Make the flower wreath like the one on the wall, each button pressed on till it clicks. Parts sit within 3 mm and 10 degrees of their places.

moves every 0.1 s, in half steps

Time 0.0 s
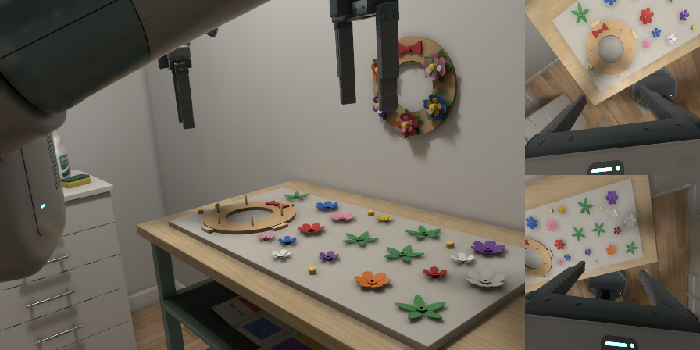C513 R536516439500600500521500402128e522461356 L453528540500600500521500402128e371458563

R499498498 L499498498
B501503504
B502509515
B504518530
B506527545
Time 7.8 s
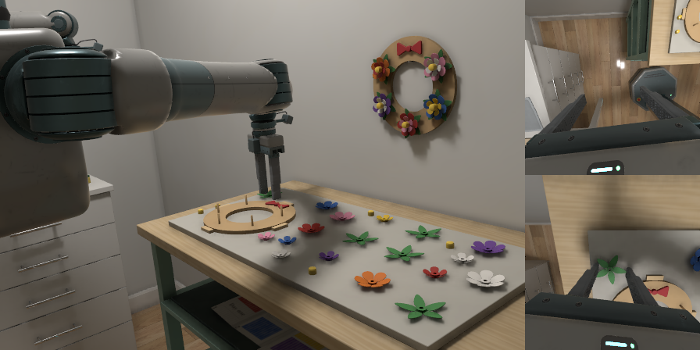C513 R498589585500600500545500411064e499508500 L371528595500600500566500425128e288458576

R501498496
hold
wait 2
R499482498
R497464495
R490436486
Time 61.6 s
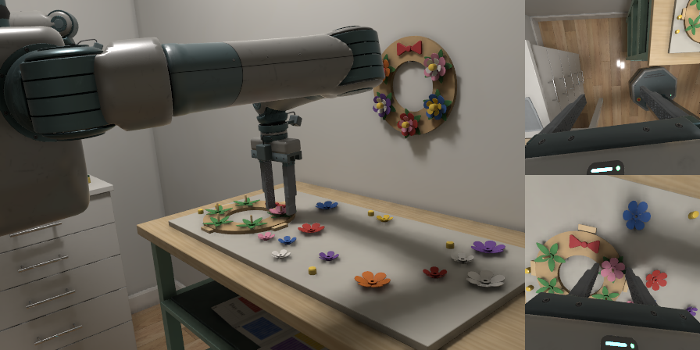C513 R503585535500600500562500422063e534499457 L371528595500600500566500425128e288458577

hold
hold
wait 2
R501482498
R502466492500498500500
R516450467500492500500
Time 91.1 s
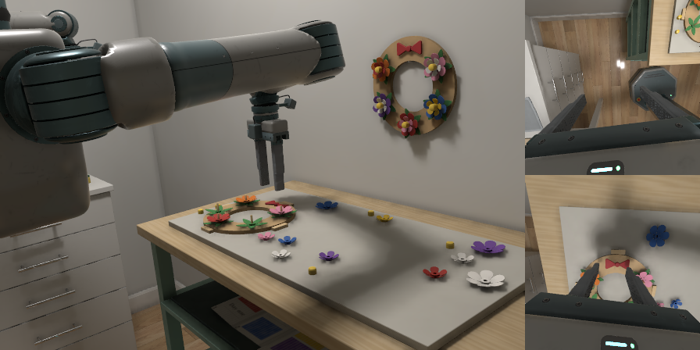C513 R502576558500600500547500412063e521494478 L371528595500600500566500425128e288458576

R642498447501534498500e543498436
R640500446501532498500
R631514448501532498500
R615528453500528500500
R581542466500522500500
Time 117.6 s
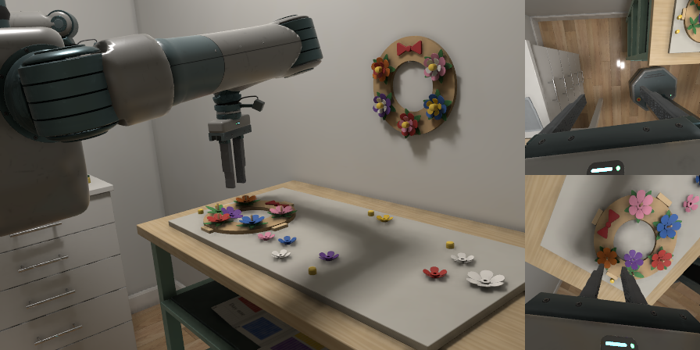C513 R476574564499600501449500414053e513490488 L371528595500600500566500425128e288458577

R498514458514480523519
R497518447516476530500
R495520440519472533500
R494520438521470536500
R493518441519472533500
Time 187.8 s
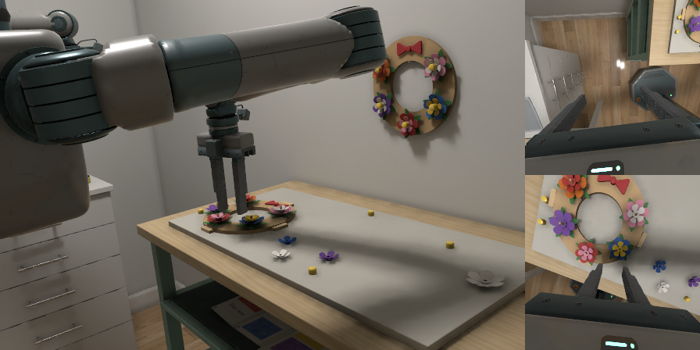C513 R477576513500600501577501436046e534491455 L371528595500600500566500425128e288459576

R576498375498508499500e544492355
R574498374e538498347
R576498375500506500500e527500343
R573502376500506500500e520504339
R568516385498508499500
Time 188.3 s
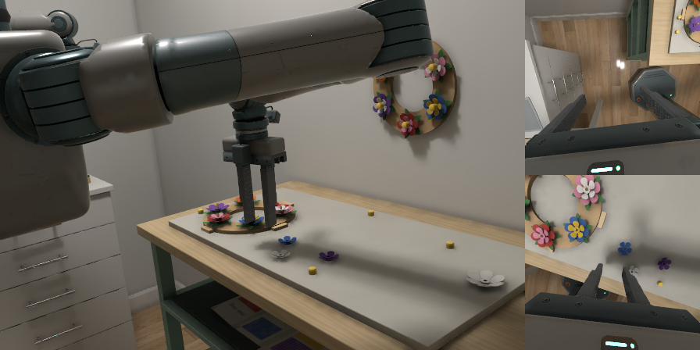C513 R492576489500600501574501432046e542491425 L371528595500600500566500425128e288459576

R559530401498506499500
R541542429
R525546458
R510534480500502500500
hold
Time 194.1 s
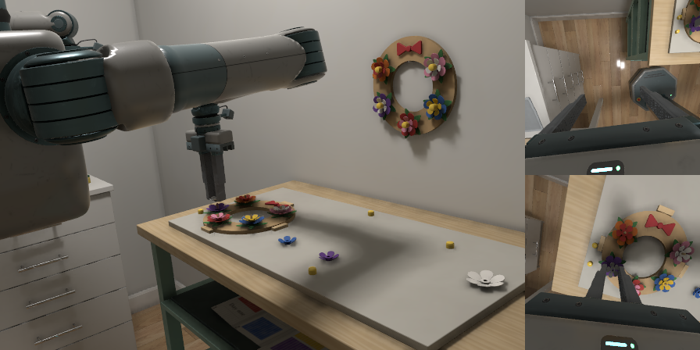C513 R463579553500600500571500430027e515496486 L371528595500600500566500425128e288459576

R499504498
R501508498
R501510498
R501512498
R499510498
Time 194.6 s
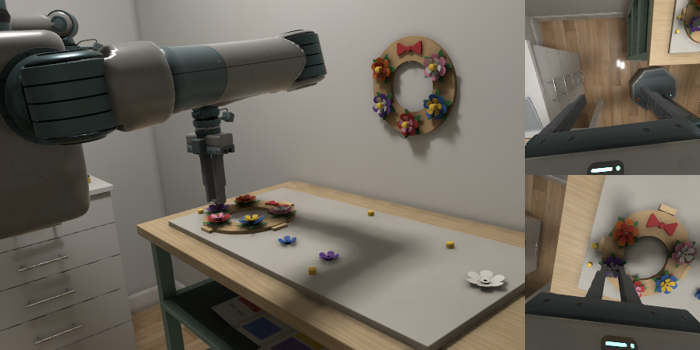C513 R463581553500600500571500430027e514497487 L371528595500600500566500425128e288459576

hold
R499504498
R501502498500500500509
R501500498500500500509
R501500496500500500509
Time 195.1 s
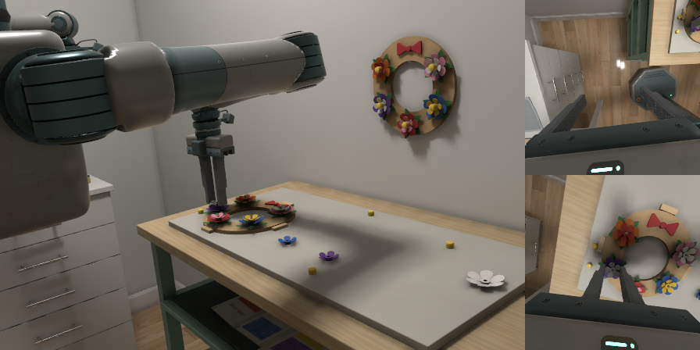C513 R463582553500600500571500430034e514497487 L371528595500600500566500425128e288459576

R499498496500500500509e497496503
Re497496503
R499498498500500500509
hold
R501498498
hold
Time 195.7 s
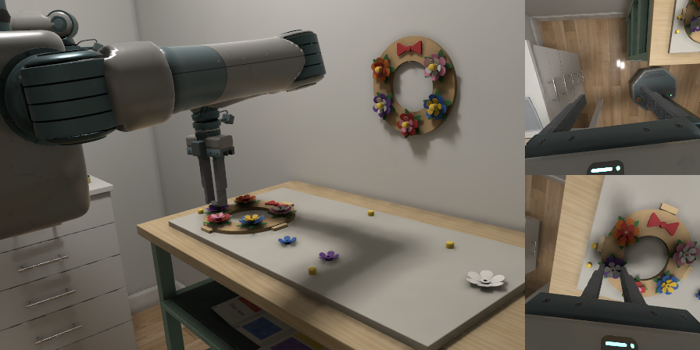C513 R463582553500600500571499430037e514497487 L371528595500600500566500425128e288459576

hold
R499498498502500501509
R499498498
R499504498
R501508498
R501510498
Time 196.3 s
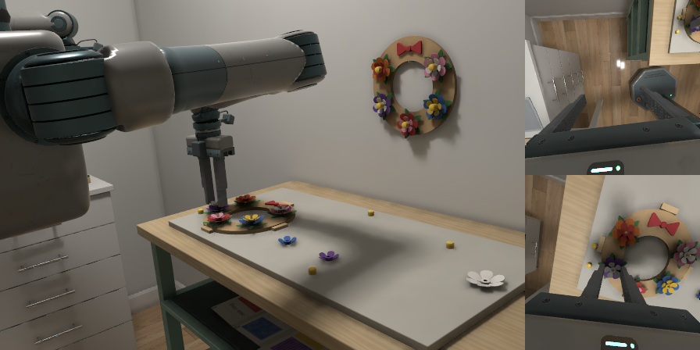C513 R463582553500600500571500430037e514497487 L371528595500600500566500425128e288459576

R501506498500500500510
R499502498500500500509
hold
hold
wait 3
R499482498
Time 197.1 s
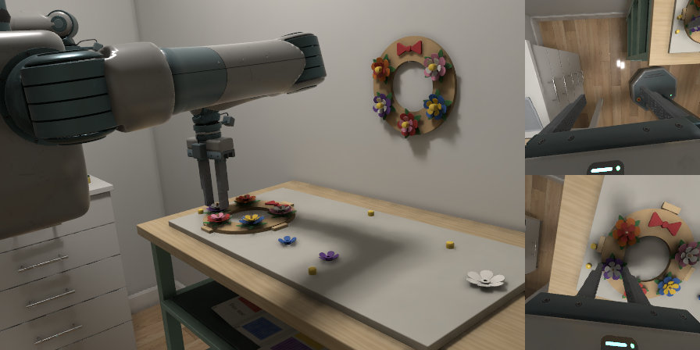C513 R463583553500600500571500430046e514498487 L371528595500600500566500425128e288459576

R496466501500502500500
R476454516500512500500
R454458534500526500500
R435484547500538500500
R432512550500544500497
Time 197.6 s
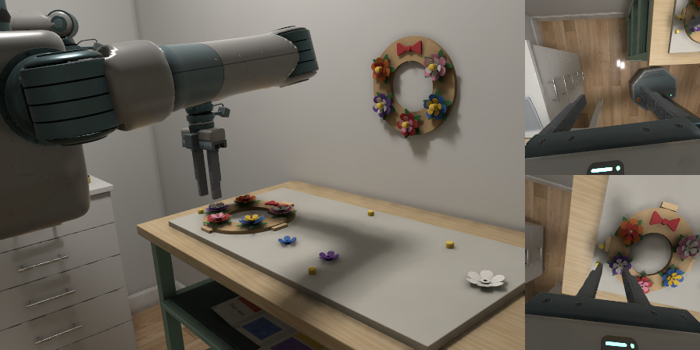C513 R458577557500600500563500423046e510494491 L371528595500600500566500425128e288459576

R447534538500538500500
R468542522502528501500
R485532508502516501497
hold
R499506498500504500497
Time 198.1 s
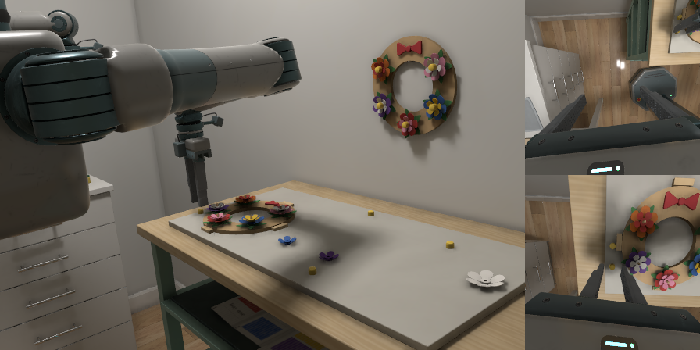C513 R451584562500600500548500412040e503499497 L371528595500600500566500425128e288459576

hold
R499500498500500500497
hold
R499498498502500501497
hold
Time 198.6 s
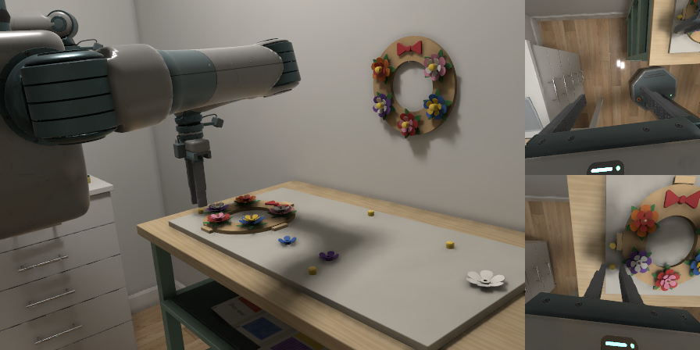C513 R451584562500600500547500412031e503499497 L371528595500600500566500425128e288459576

R501498498500500500497
R501498498
hold
hold
R499506496
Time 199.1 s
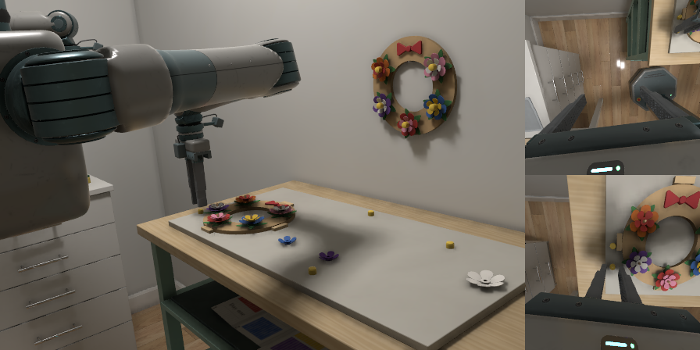C513 R451584563500600499547500412028e503499497 L371528595500600500566500425128e288459576

R501516496
R501524496
R501526498
hold
R499510498
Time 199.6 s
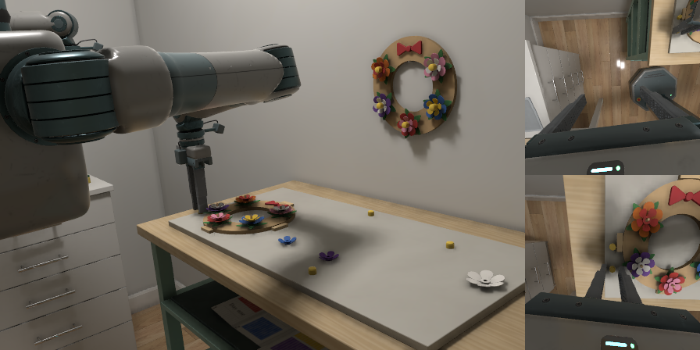C513 R451588562500600499547500412028e503502498 L371528595500600500566500425128e288459576

hold
hold
hold
R501498498502500499472
hold
hold
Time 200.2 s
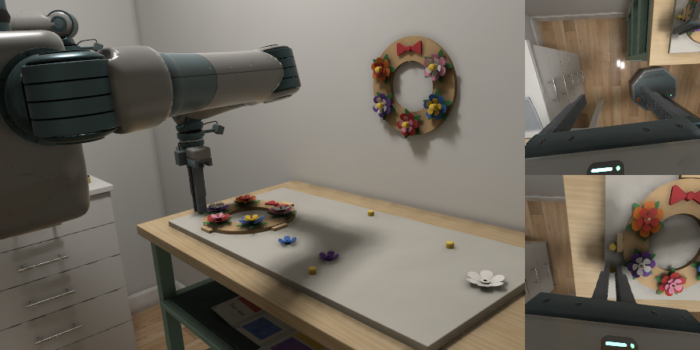C513 R451589563500600500547500412014e503502498 L371528595500600500566500425128e288459576

R501498498500500500500
hold
hold
R499498496
hold
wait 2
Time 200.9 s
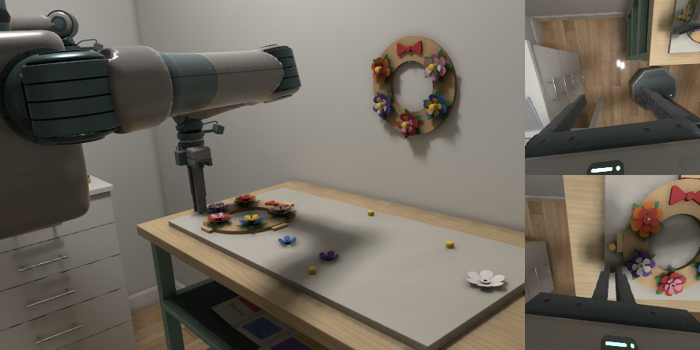C513 R451589562500600500547500412013e503502497 L371528595500600500566500425128e288459576

R501482498
R501464496
R509434490
R523416478
R548426460e544450457
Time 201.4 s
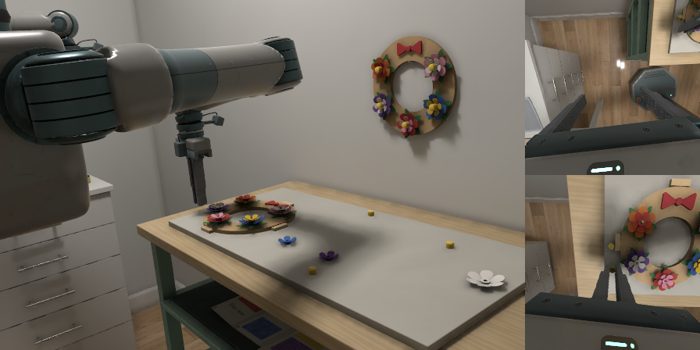C513 R452581562500600500547500412013e505497496 L371528595500600500566500425128e288459576

R568454441e557464444
R565488445
R551512457
R527518475
hold
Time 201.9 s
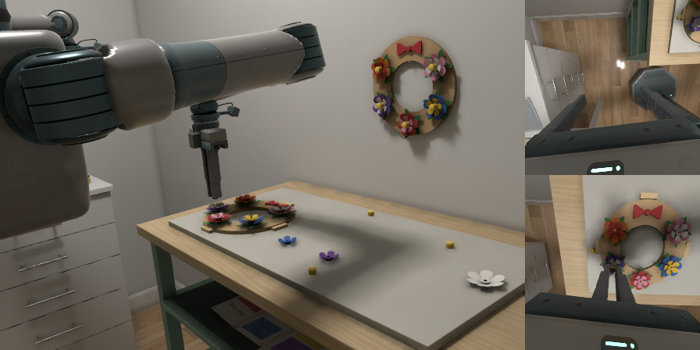C513 R463578553500600500547500412013e514494487 L371528595500600500566500425128e288459576

R504504495
hold
hold
hold
hold
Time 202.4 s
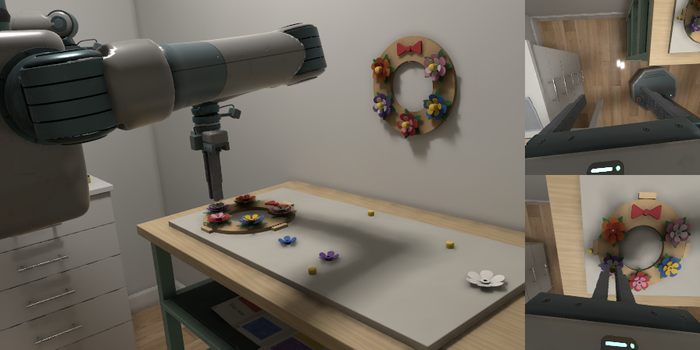C513 R464578553500600500547500412013e514494486 L371528595500600500566500425128e288459576

R499500498
R499504498
R501508498
R501510498
R501512498
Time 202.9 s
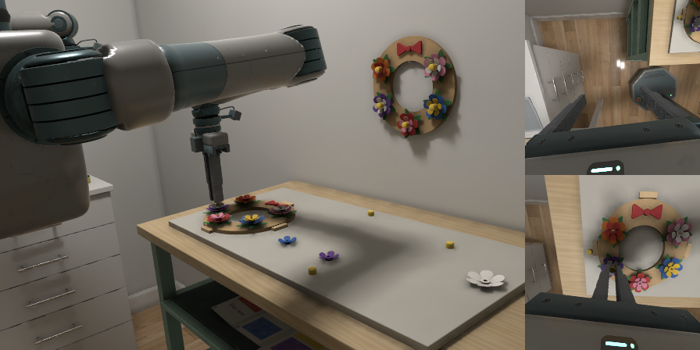C513 R464580553500600500547500412013e514495487 L371528595500600500566500425128e288459576

R499510498
R499508498
hold
hold
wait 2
R501504498
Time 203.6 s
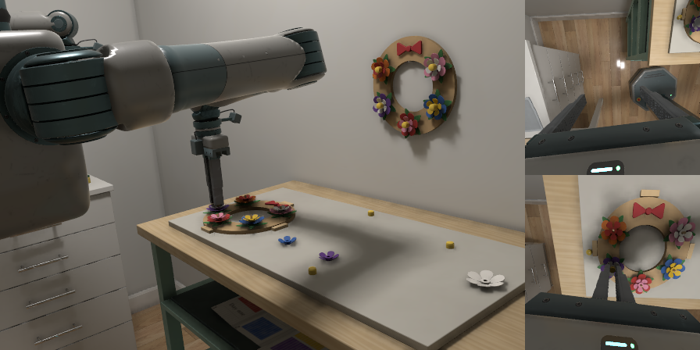C513 R463581553500600500547500412013e514496487 L371528595500600500566500425128e288459576

R501508498
R501514496
R499514496
R501514496
hold
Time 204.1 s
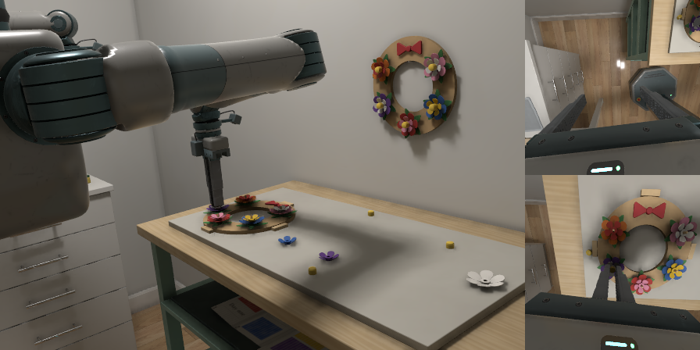C513 R463582553500600501547500412013e514496487 L371528595500600500566500425128e288459576

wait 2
R501508496
R501502496
R501496496
R501490496
hold
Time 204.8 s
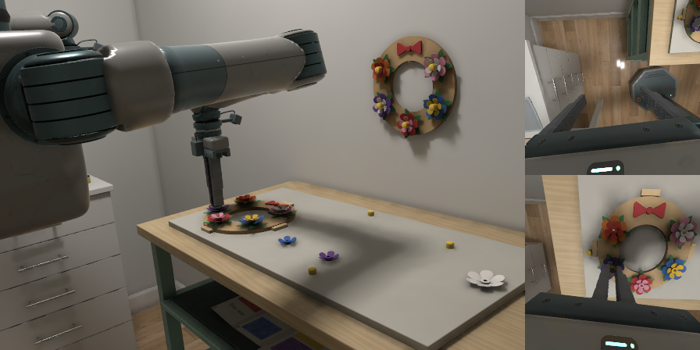C513 R464582553500600500547500412013e514496487 L371528596500600500566500425128e288459577

hold
R499492498
hold
hold
hold
R499500498
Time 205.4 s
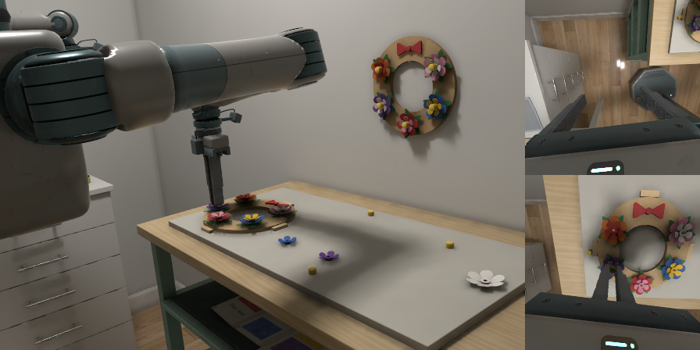C513 R464581553500600500547500412013e514496487 L371528595500600500566500425128e288459576

R499504496
hold
R499502496500500500513
hold
R501498498
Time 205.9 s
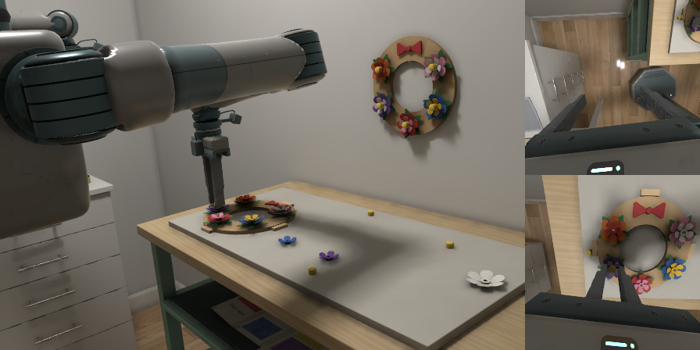C513 R463582553500600500547500412026e514496487 L371528595500600500566500425128e288459576

hold
hold
hold
R499486498
R500472500500502500500
R498466506500514500500
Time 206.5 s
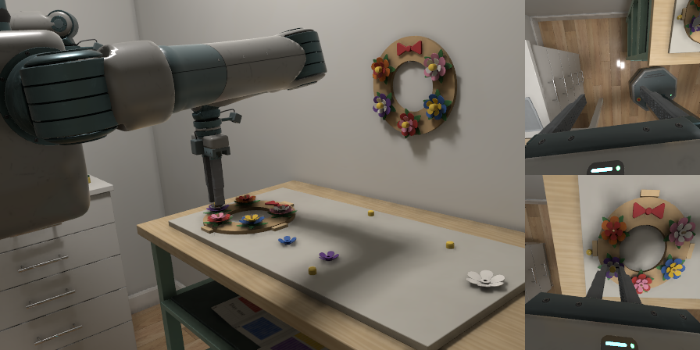C513 R463580553500600500547500412026e514496487 L371528595500600500566500425128e288459576

R498472512500528500500
R497482518500540500500
R498488520500546500500
R497490522500548500500
R497492524500550500500
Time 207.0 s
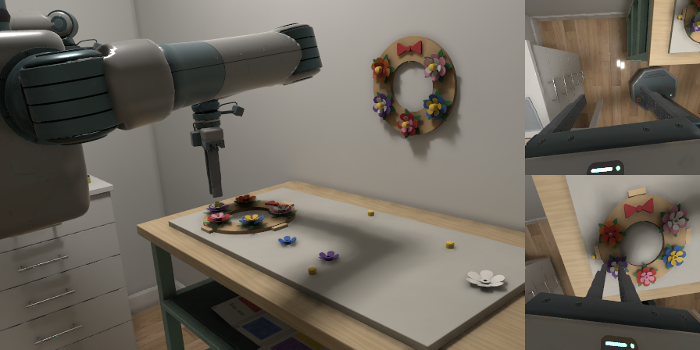C513 R463577557500600500525500403026e512494489 L371528595500600500566500425128e288459576

R497494524500550500500
R497496524501550498500
R497496524502550499500
R497498524502550499500
R497498524502552501500
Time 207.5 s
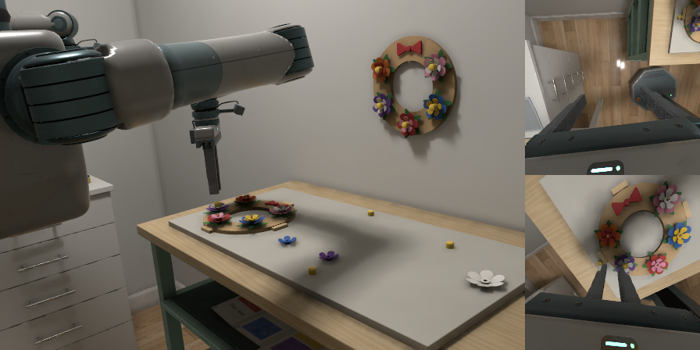C513 R462576562500600500491500400026e509493492 L371528595500600500566500425128e288459576

R497500524500552500500
R497502524500550500500
R497506524500550500500e477500520
R497508522500550500500
R498510520502550501500
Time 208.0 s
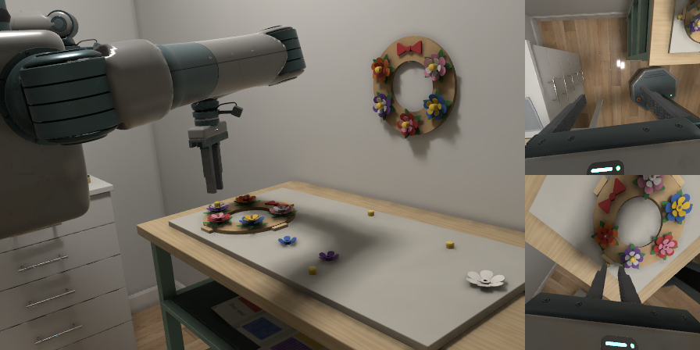C513 R462577567500600499457499410026e505494495 L371528595500600500566500425128e288459576

R497514518502550501500
R497516516502550499500
R498520512501550498500
R499522510500550500500
R498524506500544500500
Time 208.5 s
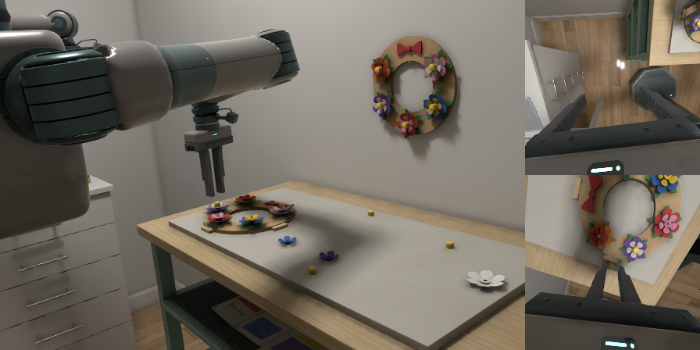C513 R462581571500600500429500429026e502495498 L371528595500600500566500425128e288459576

R499524502500538500500
hold
R501508498
R501500498502504501500
hold
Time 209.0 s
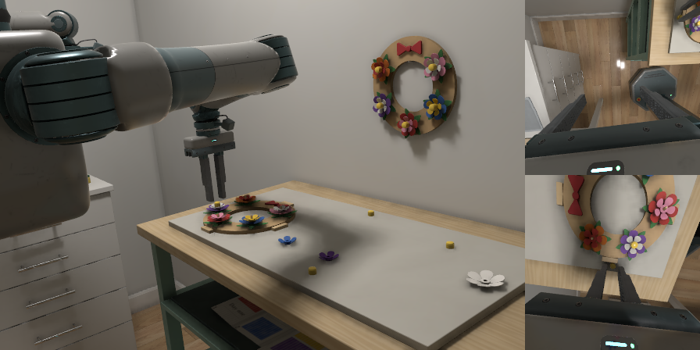C513 R461584571500600500419500442026e502497499 L371528595500600500566500425128e288459576

hold
R499498498
R499500498
R499508498
R499516496
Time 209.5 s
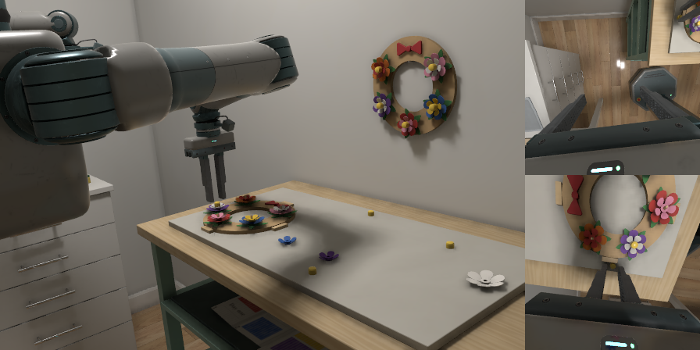C513 R461585571500600500418500442026e502497498 L371528595500600500566500425128e288459576

R499524496
R499526496
R499520498
hold
hold
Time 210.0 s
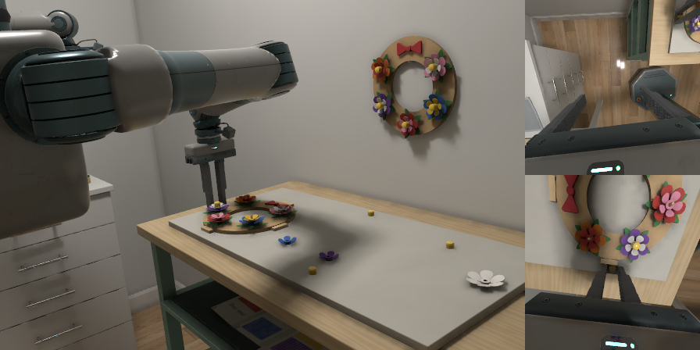C513 R461589571500600500418500442026e502500499 L371528595500600500566500425128e288459576

hold
R501498496500500500473
hold
hold
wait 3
R499482498
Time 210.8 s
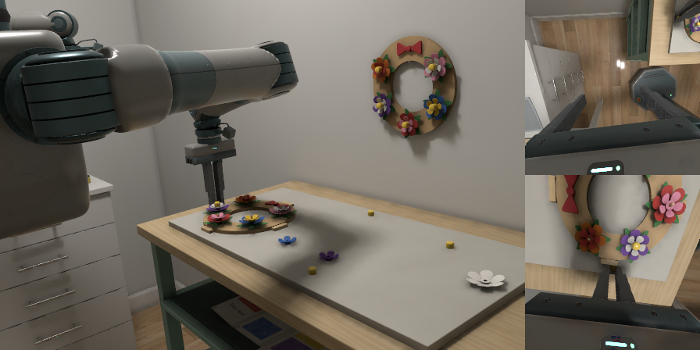C513 R461589571500600500418500442013e502500499 L371528595500600500566500425128e288459576

R501464498
R505446497500498500500
R510438495500494500500
R513444491500480500500
R516454490500468500500
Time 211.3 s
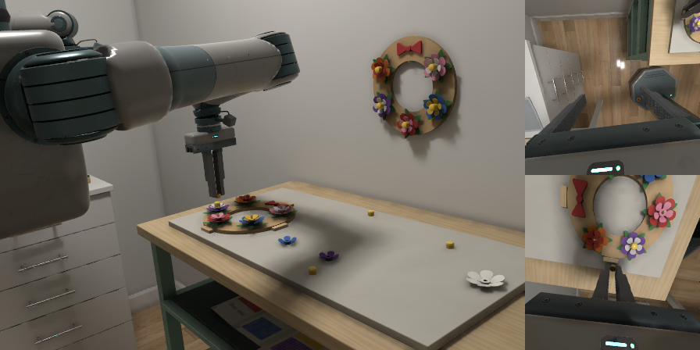C513 R463580571500600500420500440013e503495497 L371528595500600500566500425128e288459576

R517468491500456500500
R521476492500452500500
R524482491500450500500
R527486487500450500500
R529488488500450500500
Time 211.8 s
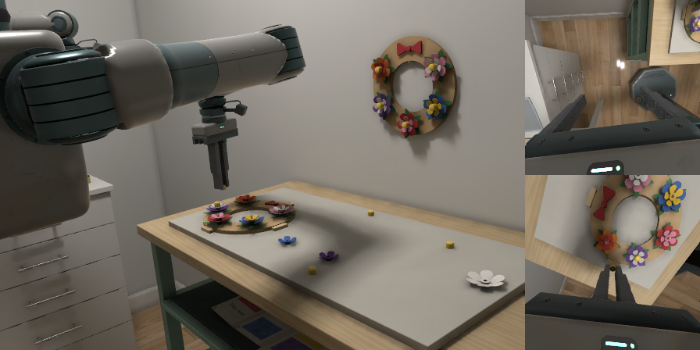C513 R467576569500600500443500418013e506493495 L371528595500600500566500425128e288459576

R529492488500450500500
R531494488500450500500
R529498488500450500500
R529498488500450500500
R529500488500450500500
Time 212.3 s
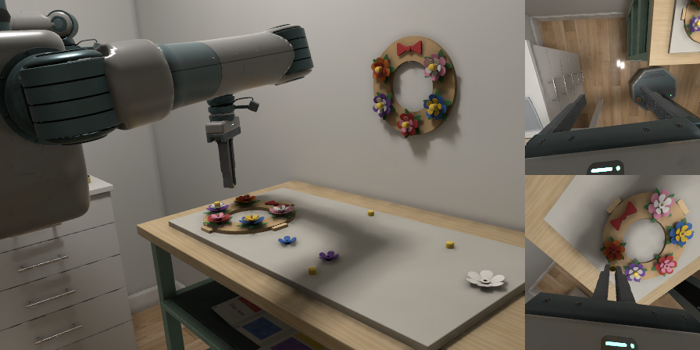C513 R472575568500600500474500404013e509494492 L371528595500600500566500425128e288459576

R531500487501450498500
R529502486501450498500
R529506488500450500500
R527510487500452500500
R524514491500456500500
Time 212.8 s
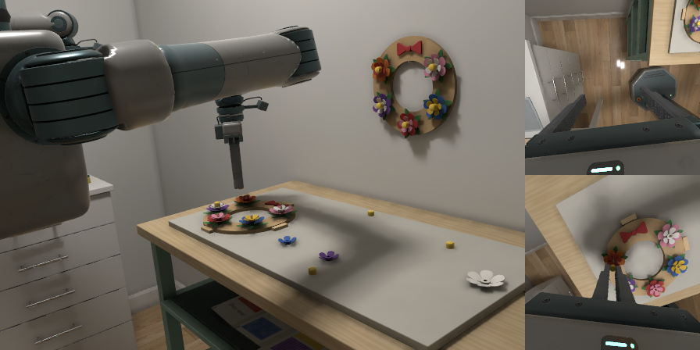C513 R478576566500600500508500400013e513495489 L371528595500600500566500425128e288459576

R517518491500464500500
R510514495500476500500
hold
hold
hold
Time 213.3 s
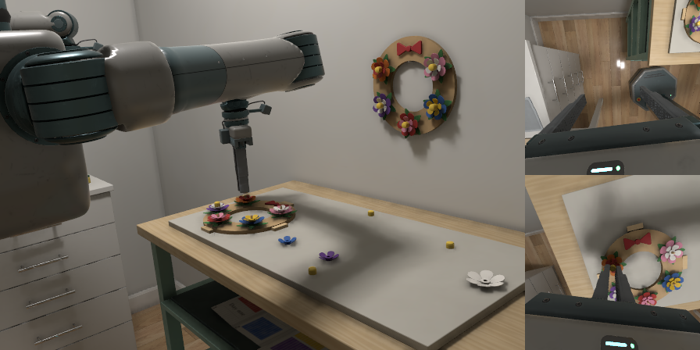C513 R481578565500600500524500403013e514497488 L371528595500600500566500425128e288459576

hold
R499500498
R499504498
R499508498
R499510498
R499510498
R499510498
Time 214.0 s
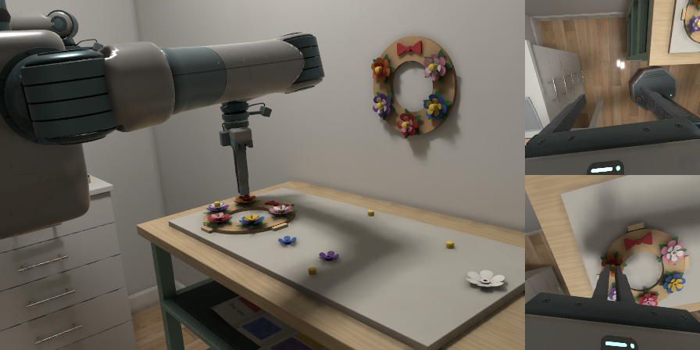C513 R481580565500600500524500403013e513498488 L371528595500600500566500425128e288459576

hold
R501504496
hold
hold
hold
R501504496
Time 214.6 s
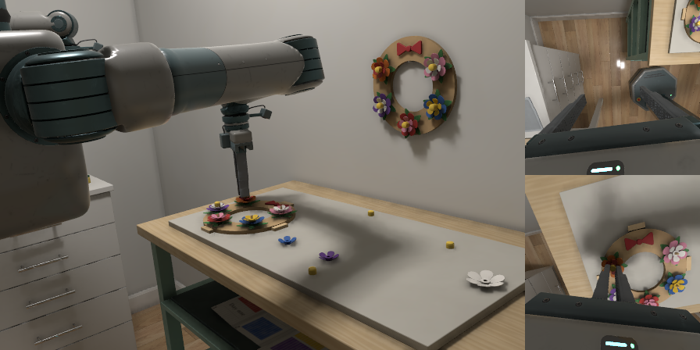C513 R481581565500600500524500403013e514499488 L371528595500600500566500425128e288459576

R501510496
R499514498
R499514498
R499514498
hold
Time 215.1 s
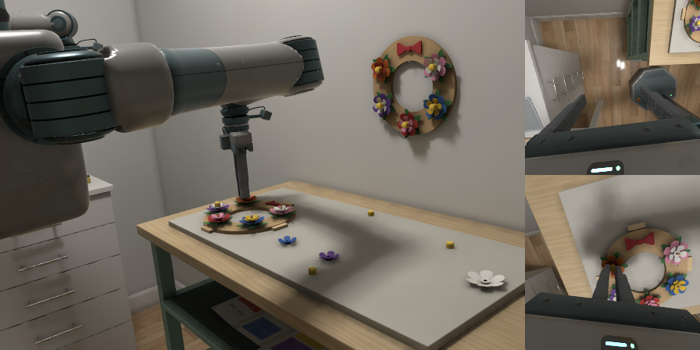C513 R481582565500600500524500403013e513499488 L371528595500600500566500425128e288459576

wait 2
R499508498
R499502498
R499496498
R499490498
hold
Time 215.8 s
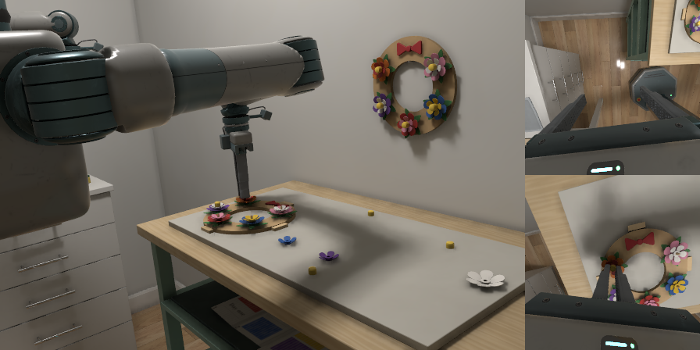C513 R481582565500600500524500403013e513499488 L371528596500600500566500425128e288459576

hold
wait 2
R501496496
hold
hold
R499500498
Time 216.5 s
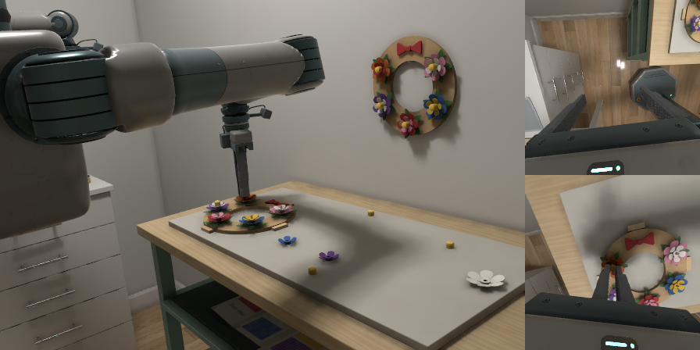C513 R481581565500600500524500403013e514499488 L371528595500600500566500425128e288459576

R499502498
hold
R501500496500500500514
hold
R501498496
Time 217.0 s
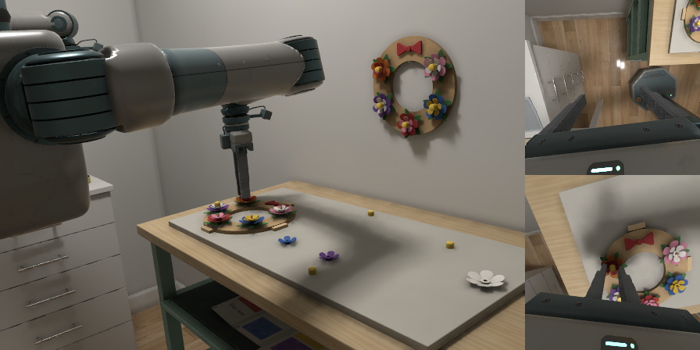C513 R481582565500600500524500403027e514499488 L371528595500600500566500425128e288459576

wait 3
R501484496
R506470494
R533462481
R563466465e533474460
R594476447
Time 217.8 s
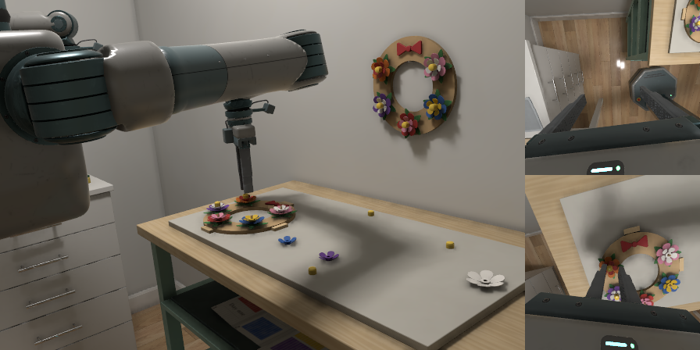C513 R484577563500600500524500403027e516496485 L371528595500600500566500425128e288459576

R613486438
R620494434
R623498433
R625498432
R625498432
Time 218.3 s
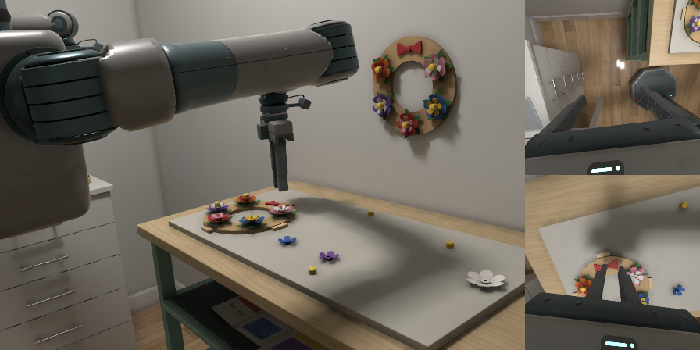C513 R507576552500600500524500403027e527495469 L371528595500600500566500425128e288459576

R625498432
R625498432
R625500432
R625498432
R625500432
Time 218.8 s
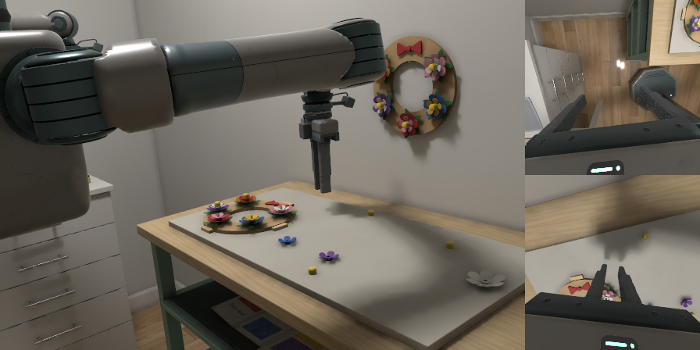C513 R532576539500600500524500403027e535496454 L371528595500600500566500425128e288459576

R623502433e519500445
R613516438e515508458
R598530446e510516466
R568542462e506528481
R541542477
